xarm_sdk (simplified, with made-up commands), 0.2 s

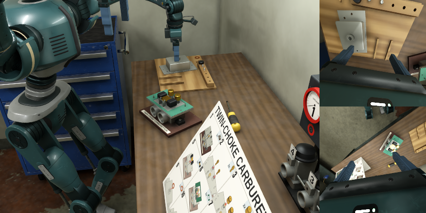R 390 -147 411, 0 0 -100, 0 100 0, 110. L 437 332 122, 0 1 -100, 28 -96 -1, 104. Base. Camera 738 -925 674, -25 80 -54, 96 26 -5
right.set_servo_cartesian([389.6, -147.4, 410.8, 180.0, 0.0, -180.0])
right.set_gripper_position(850)
left.set_servo_cartesian([437.1, 331.9, 122.3, -179.5, -0.1, 16.3])
left.set_gripper_position(804)
base.move(0.0, 0.0, 0.0)

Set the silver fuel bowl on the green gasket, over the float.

right.set_servo_cartesian([389.5, -147.5, 410.8, 180.0, 0.0, -180.0])
left.set_servo_cartesian([427.3, 379.8, 117.2, -179.5, 0.4, 24.1])
base.move(-0.2, 0.2, 0.0)
